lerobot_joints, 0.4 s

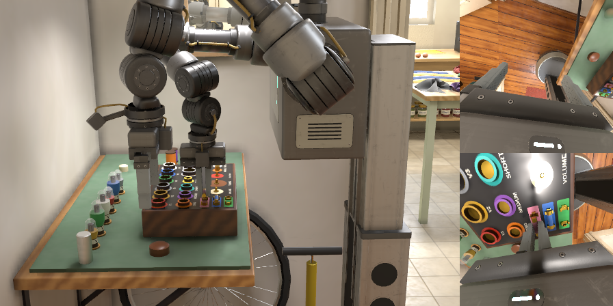R joints 97 -1 -110 133 -70 -8 -48, 306 -52 119, -1 0 -100, -100 1 1, 9. L joints 141 -14 137 134 37 18 162, 388 359 273, 0 0 -100, 0 -100 0, 110. Torso joints 803. Base. Camera 247 1381 644, 0 -96 -29, -100 1 -2
{"right_j1.pos": 97.4, "right_j2.pos": -1.5, "right_j3.pos": -110.0, "right_j4.pos": 133.0, "right_j5.pos": -69.7, "right_j6.pos": -7.8, "right_j7.pos": -47.9, "right_grip.pos": 8, "left_j1.pos": 140.7, "left_j2.pos": -13.5, "left_j3.pos": 136.6, "left_j4.pos": 133.6, "left_j5.pos": 36.6, "left_j6.pos": 18.2, "left_j7.pos": 162.1, "left_grip.pos": 100, "t1.pos": 803.0, "forward.pos": 0.0, "left.pos": 0.0, "turn_left.pos": 0.0}

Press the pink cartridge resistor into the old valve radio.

{"right_j1.pos": 95.8, "right_j2.pos": -1.7, "right_j3.pos": -111.2, "right_j4.pos": 132.0, "right_j5.pos": -69.7, "right_j6.pos": -9.4, "right_j7.pos": -48.7, "right_grip.pos": 0, "left_j1.pos": 140.7, "left_j2.pos": -13.6, "left_j3.pos": 136.6, "left_j4.pos": 133.7, "left_j5.pos": 36.6, "left_j6.pos": 18.2, "left_j7.pos": 162.1, "left_grip.pos": 100, "t1.pos": 803.0, "forward.pos": -0.1, "left.pos": 0.0, "turn_left.pos": 0.0}
